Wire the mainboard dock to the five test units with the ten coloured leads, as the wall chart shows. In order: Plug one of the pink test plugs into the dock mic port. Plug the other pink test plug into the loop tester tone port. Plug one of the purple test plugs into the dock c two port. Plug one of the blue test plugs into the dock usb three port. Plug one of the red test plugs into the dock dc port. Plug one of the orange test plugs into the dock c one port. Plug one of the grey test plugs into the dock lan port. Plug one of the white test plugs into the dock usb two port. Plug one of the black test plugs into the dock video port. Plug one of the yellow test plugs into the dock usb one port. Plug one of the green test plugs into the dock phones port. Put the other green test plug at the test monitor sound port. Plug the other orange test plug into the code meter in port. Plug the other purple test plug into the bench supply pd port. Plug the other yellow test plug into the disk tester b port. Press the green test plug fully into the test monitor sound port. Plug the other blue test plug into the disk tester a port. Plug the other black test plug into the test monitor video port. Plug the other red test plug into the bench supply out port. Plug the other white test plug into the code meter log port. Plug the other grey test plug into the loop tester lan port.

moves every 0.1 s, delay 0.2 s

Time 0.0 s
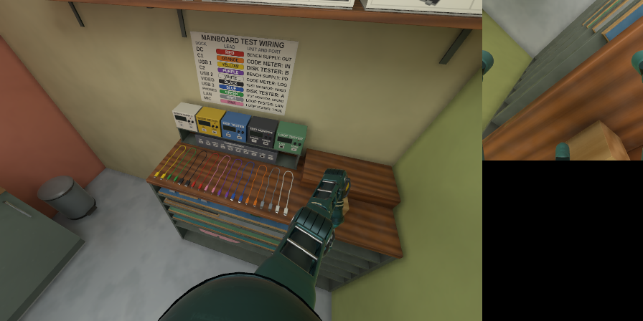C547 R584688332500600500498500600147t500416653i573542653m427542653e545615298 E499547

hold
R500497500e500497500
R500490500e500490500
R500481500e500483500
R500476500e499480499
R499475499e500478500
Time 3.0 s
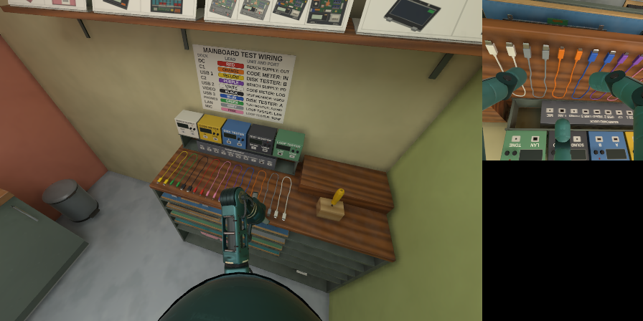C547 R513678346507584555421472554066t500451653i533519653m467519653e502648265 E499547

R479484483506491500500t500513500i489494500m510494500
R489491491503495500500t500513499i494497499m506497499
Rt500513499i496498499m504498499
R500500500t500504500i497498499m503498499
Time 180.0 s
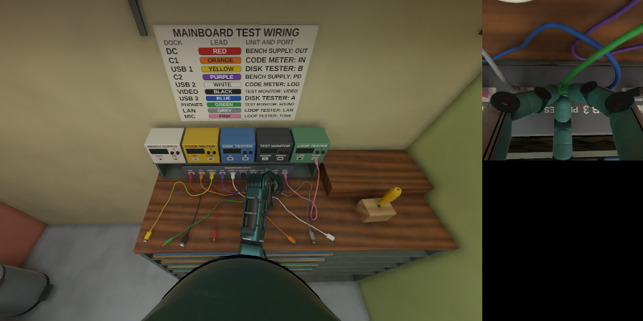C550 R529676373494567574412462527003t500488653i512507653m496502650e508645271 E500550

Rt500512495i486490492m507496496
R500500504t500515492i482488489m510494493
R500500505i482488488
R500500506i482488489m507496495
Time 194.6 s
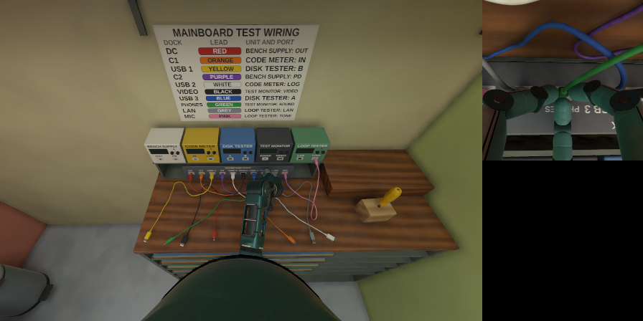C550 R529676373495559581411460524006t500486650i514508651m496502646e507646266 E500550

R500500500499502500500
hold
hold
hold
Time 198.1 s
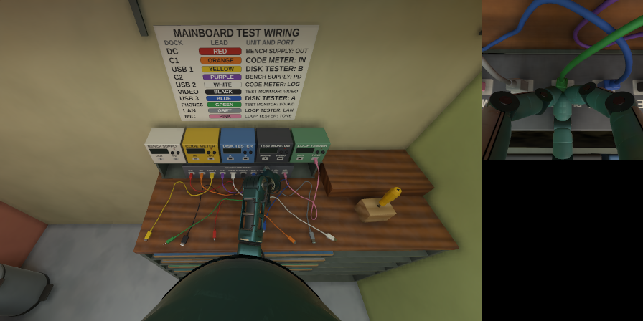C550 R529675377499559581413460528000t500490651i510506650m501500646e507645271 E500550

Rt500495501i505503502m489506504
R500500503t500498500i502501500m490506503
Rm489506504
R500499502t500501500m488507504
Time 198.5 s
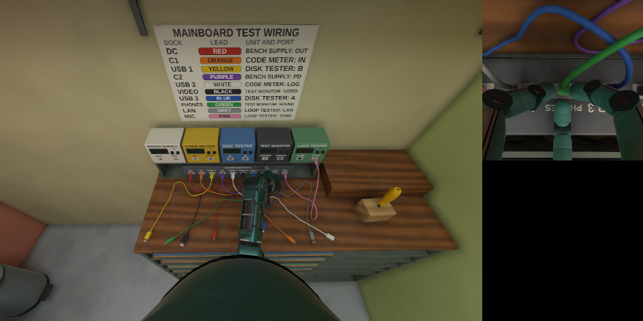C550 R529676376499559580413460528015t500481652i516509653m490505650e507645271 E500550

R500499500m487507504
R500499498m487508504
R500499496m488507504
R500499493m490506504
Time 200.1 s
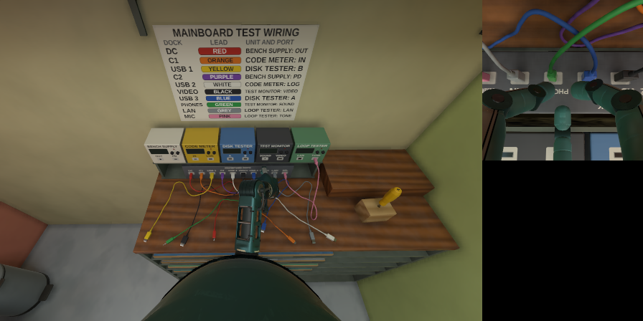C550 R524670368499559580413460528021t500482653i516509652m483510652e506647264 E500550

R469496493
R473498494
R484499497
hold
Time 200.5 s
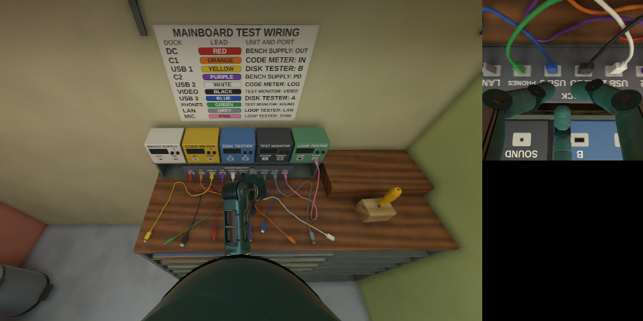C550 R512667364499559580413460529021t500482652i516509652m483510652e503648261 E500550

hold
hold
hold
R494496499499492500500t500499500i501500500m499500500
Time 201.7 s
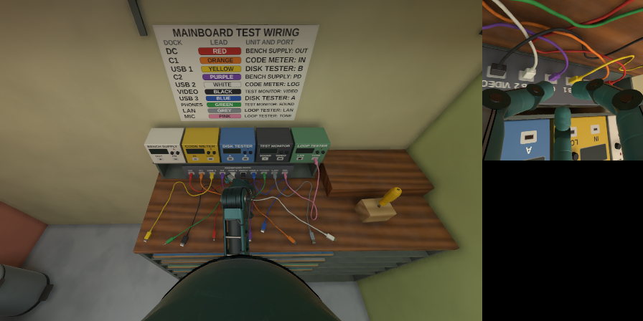C550 R491665353459566563410460483023t500480653i517510652m483510652e503649255 E500550

R453507474498463502500
R454507474498463502500
R455506473499463502500
R458505472500463503500
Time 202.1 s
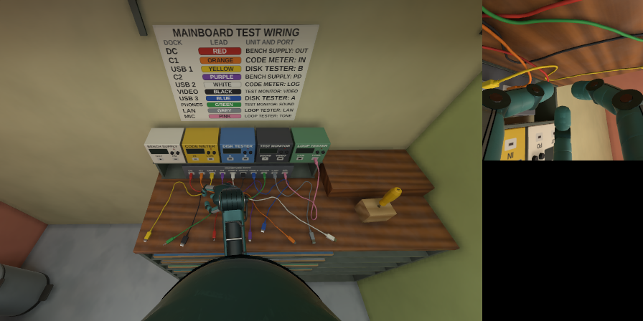C550 R469668339432568526434457439023t500480653i517510652m483510652e503649254 E500550

R460505471501463504500
R461506470502464505500
R462507469502464505500
R468510470502466505500
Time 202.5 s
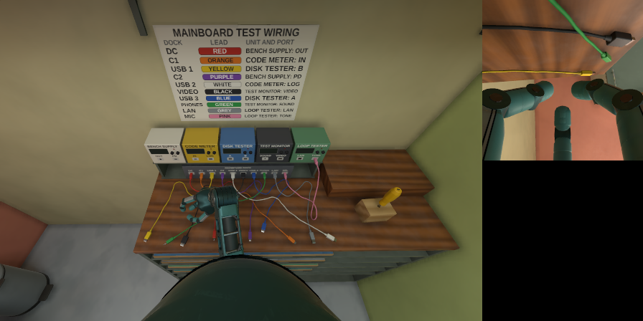C550 R451670327425566488475456414023t500480653i517510652m483510652e501649257 E500550

R476513472503468504500
R486515477503474504500
R494514483502481503500
R499509490500489501500
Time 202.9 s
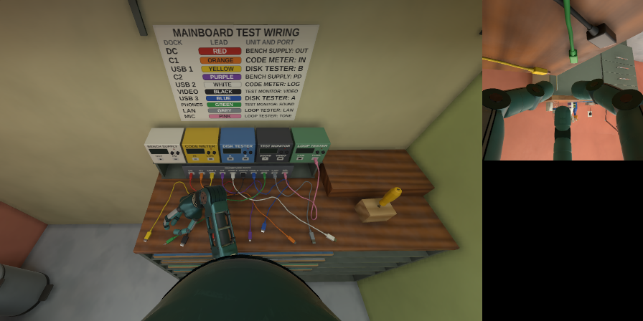C550 R440674313435562457520459411023t500480653i517510652m483510652e499648261 E500550

R500503496500496500500
hold
hold
R494502497t500502499i498499499m502499499
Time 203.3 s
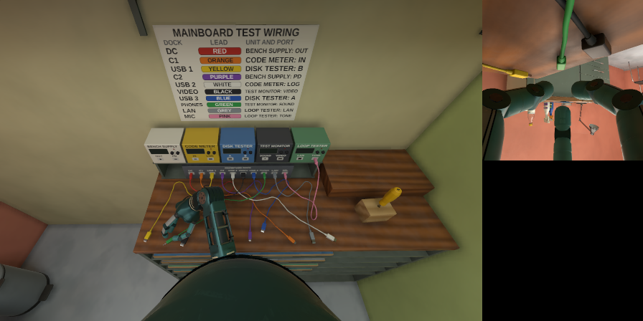C550 R439677310440562449532461414023t500480653i517510652m483510652e498647262 E500550

R489505494t500506498i493496497m507496497
R487507492500501499500t500502499i497498499m503499499
R488508492501503499500t500506498i493496497m507496497
R490510492502504499500t500497501i503502502m497502502
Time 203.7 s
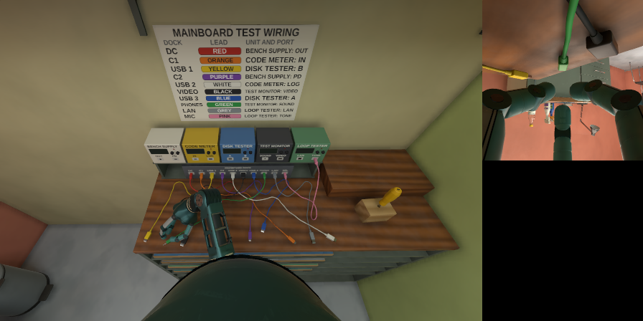C550 R436679308440562449532461414015t500483651i514508651m486508651e498648261 E500550

R491512494502504499500
R496513498501503499500t500496502
R501512502500502499500
R508508506
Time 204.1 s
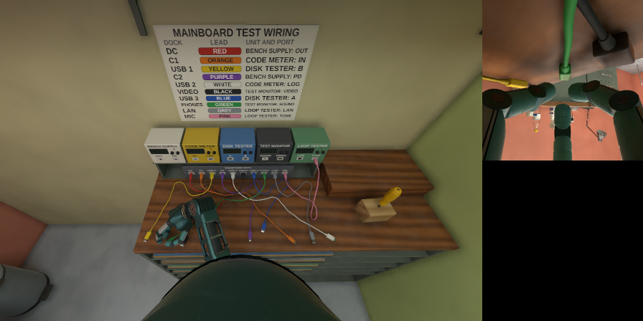C550 R432683306439564454527462412018t500482652i515508652m485509652e498648257 E500550

R511503508
R509500506
hold
hold
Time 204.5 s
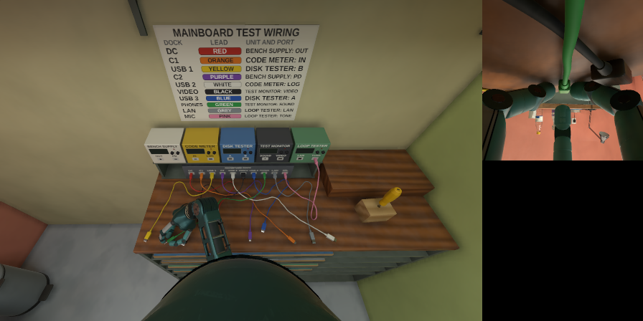C550 R435686308438564454526461411019t500482652i516509652m484509652e498648257 E500550

hold
R502501501t500505500i496498500m504498500
R505502502
R505503503t500505500i496497500m504497500
R503504502t500501500i499500500m505497500
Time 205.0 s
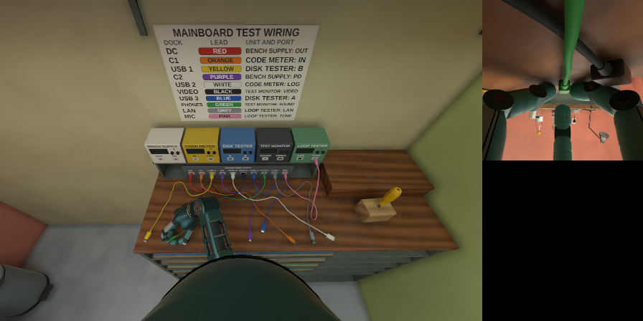C550 R436686308438564454526462411016t500484652i514508653m485509653e499648257 E500550

R501505501t500502499i497498498m503499499
R500504500t500504498i494496496m504497497
hold
Ri495497497
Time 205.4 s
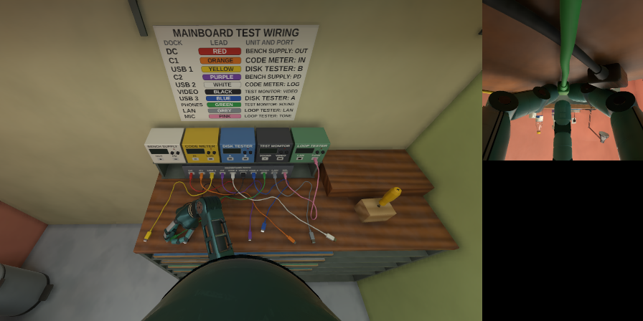C550 R437686309438564454526462411009t500487652i512507652m490506652e499648258 E500550

hold
hold
R500493505501501501500t500507496i491495495m504497497
R499481511502503503500t500512494i485491491m510494494
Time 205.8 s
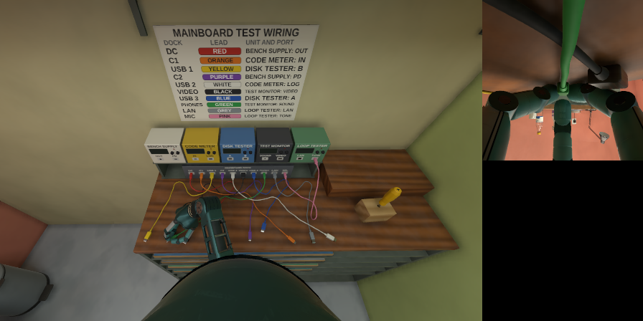C550 R437686309438564455525462411007t500487652i512507652m492504650e499648258 E500550

R500466519503507504500t500511495m509495495
R504457522503510504500t500506497i491495495m501500500
R510450523502513504500i492495496m497501502
R518447521500516504500t500507497i490494495m499501501
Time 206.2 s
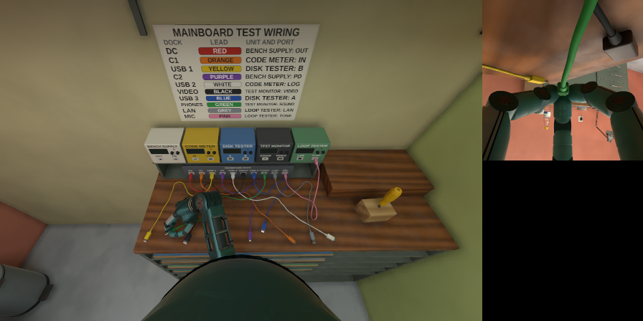C550 R437677314433564461521465409002t500488652i512507652m498501647e499648259 E500550

R531451511498519502500t500509496i489493494m502499499
R542457501497521501500t500510495i487492492m504498497
R550463496497524500500t500512494i485491491m505497496
R553468497497527499500t500513493i484491490m506496496
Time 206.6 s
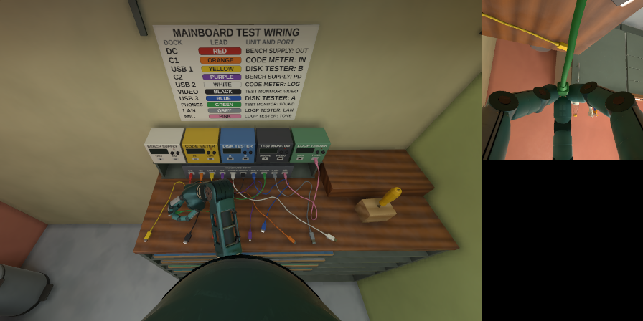C550 R444658321424561476503466406003t500487652i512507652m497502648e500648261 E500550

R555480499494529498500
R556491501492531498500
R558498503492532497500
R559500505493532496500
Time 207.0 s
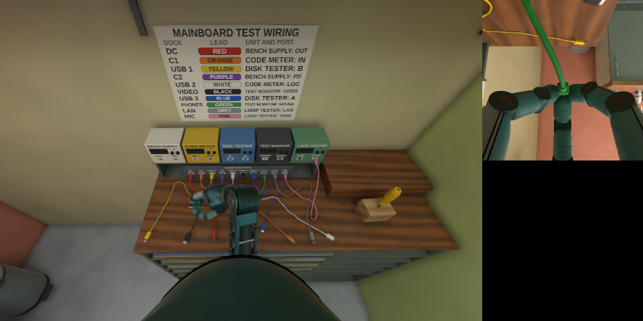C550 R468645322421561506463461416001t500488652i511507652m499501646e504649257 E500550

R559501512495532496500
R557502519496532497500
R553502529498531497500
R548502537499531498500
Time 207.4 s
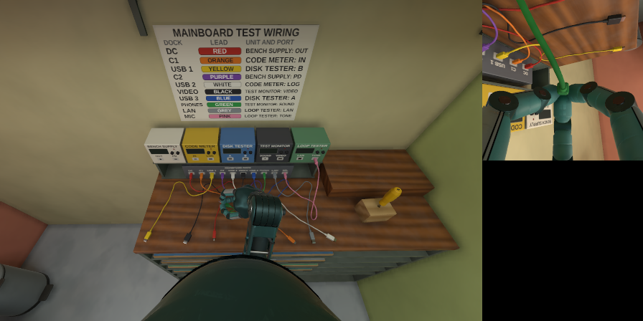C550 R489645325431565531432457440001t500488652i511507652m499501646e507649254 E500550

R542504545500530499500
R537506549501530499500
R533507552501528498500
R531506553502528497500
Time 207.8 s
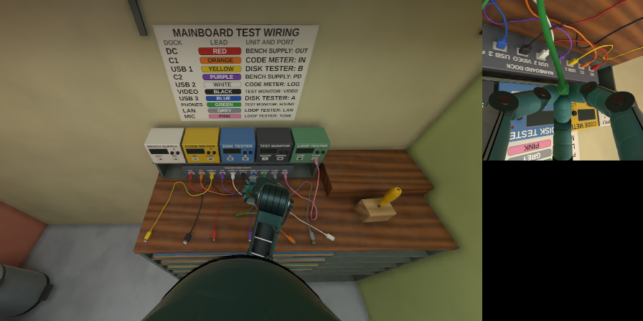C550 R511646342454567558412457479001t500488652i511507652m499501646e509648260 E500550

R528505547503528497500
R525505538503528497500
R517505526503523497500
R510504516502516497500
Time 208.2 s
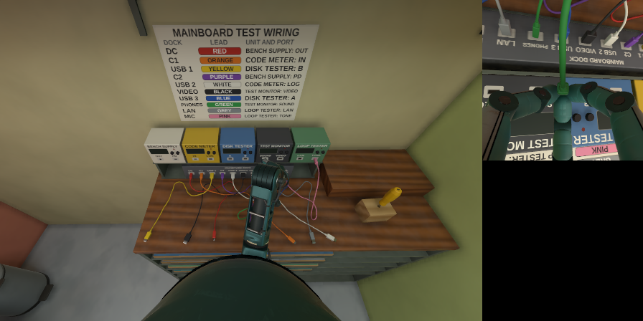C550 R524648363482565573409460514001t500488652i511507652m499501646e510645271 E500550

R504503508501508498500m505497496
Rt500508496i489493494m501499499
Ri490493494
R499500500500500500500
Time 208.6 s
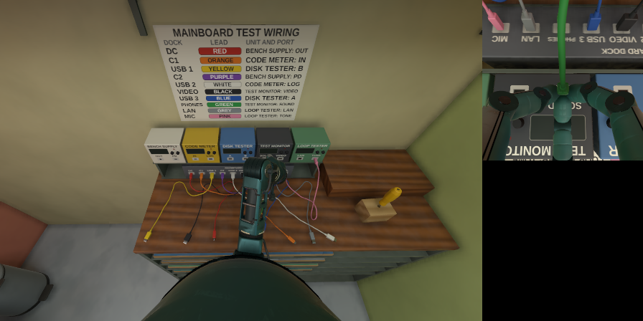C550 R529649369498564577413462530001t500488652i511507652m499501646e508643276 E500550

Ri489493494
hold
R499501504501500500500
R499502508503500501500
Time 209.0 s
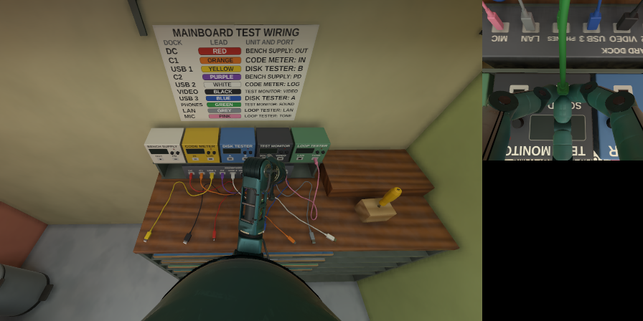C550 R529649369499564577413462530001t500487652i512507652m499501646e508643276 E500550

R498502511504500501500
R499502510504500500500
R499501508
R500500505501500500500
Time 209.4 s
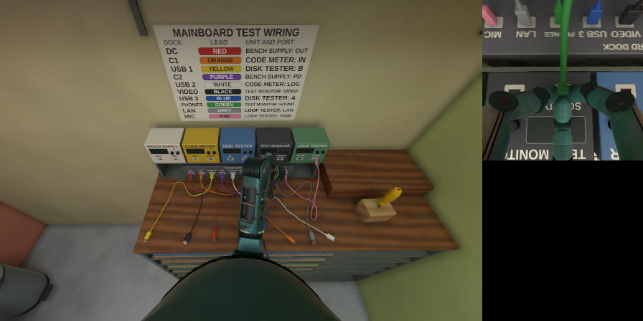C550 R528650372498561579413460529001t500487652i512507652m499501646e508643276 E500550

R500499504
R500500503
R500500503
R500500504t500505498i494496497m496502503
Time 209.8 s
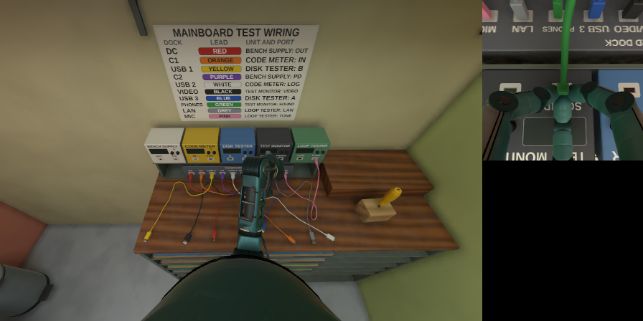C550 R528650374498560580413460528001t500487652i512507652m499501646e508643277 E500550

Ri494496497
Rt500506497i493495496m497502501
Rt500508496i491494495m501500499
Rt500509495i490493494m503498497
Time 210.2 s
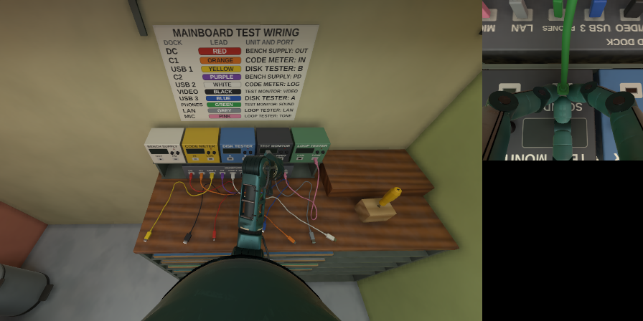C550 R528650375498560580413460528004t500487652i512507652m496502648e508642278 E500550

Rt500511494i487491492m506497496
R500500502t500512494i485490491m506496496
R500500503i485490491m506497496
R500500504i485490491
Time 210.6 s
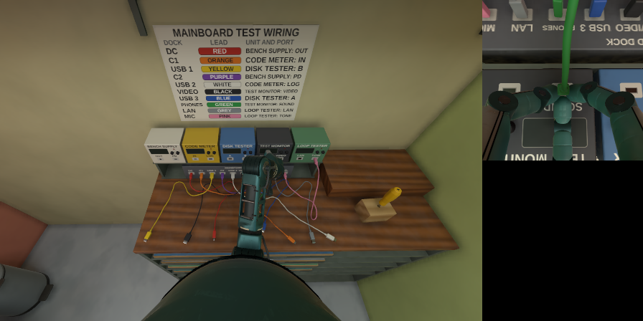C550 R528650375498560580413460528002t500488652i512507652m498501646e508642278 E500550

R500500505i485490491
hold
hold
hold
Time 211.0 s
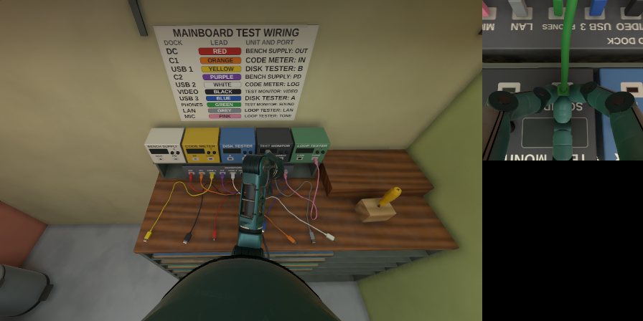C550 R528650376498560580413460528001t500488652i511507652m499500646e508642279 E500550

R500501504
R500502504t500514493i483489489m506497496
R500503504i483489489
R499502504i483489489
R499502504i483489489m506496496
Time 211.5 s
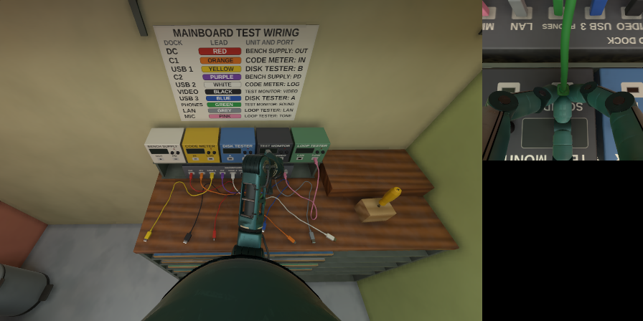C550 R528650377498560580413460528001t500488652i511507652m499500646e508642279 E500550

R500501505
R500502505
hold
hold
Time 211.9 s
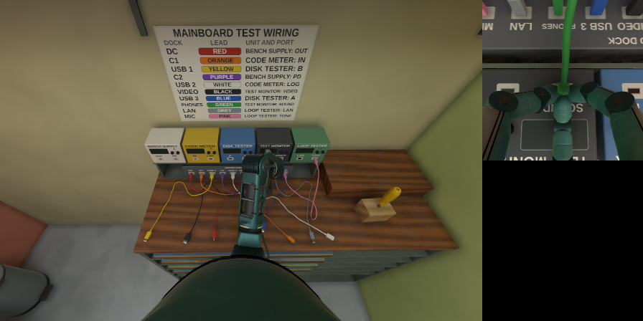C550 R528650377498559580413460528001t500488652i511507652m499500645e508642280 E500550

hold
hold
R500501502t500511494i487491492m505497496
R500500501t500504498i495497498m502499499
R500500500t500499500i501500500m499500500
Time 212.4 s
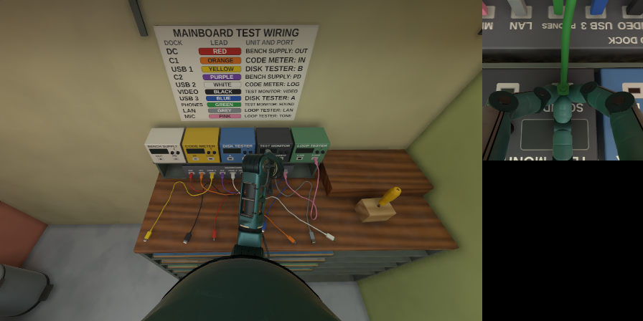C550 R528650377498560580413460528001t500488652i511507652m499500645e508642280 E500550

Rt500499500m499501500
Rt500498500i501501500m498501500
R500501500i501501499m498501500
R500501498m498501500
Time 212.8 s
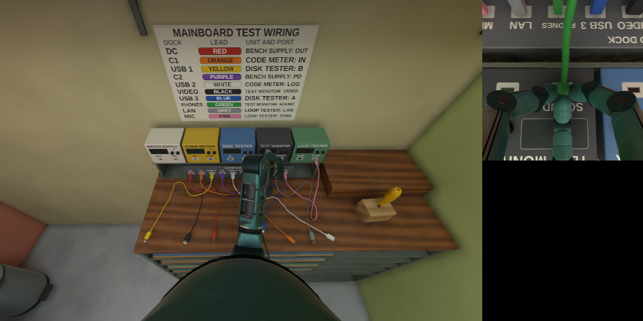C550 R528650377498559580413460528004t500486652i513507652m499501645e508642279 E500550

R500501495
R500501492499500500500
R500501492
hold
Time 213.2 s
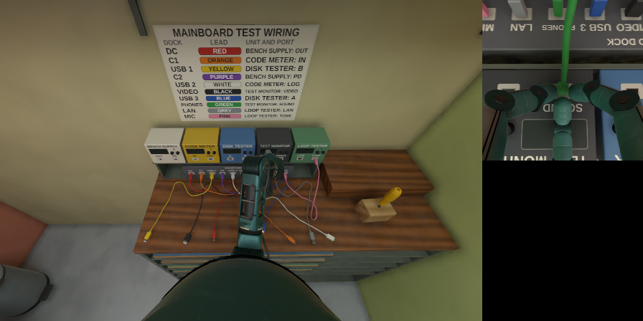C550 R528650375498560580413460528006t500484652i514508651m497502645e508642278 E500550

hold
hold
Rt500502500i500500501m492505507
Rt500504500i498499501m493504507
Rm495503506
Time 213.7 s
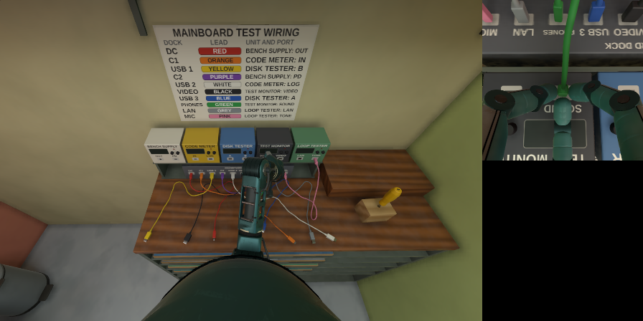C550 R528650374498560580413460528007t500485652i514508651m497502646e508643276 E500550

Rt500499500i496498500m500500502
Rt500502499i497498498m502499499
Rt500506497i492496496m507496496
R500500500t500509496i491495494m509495494
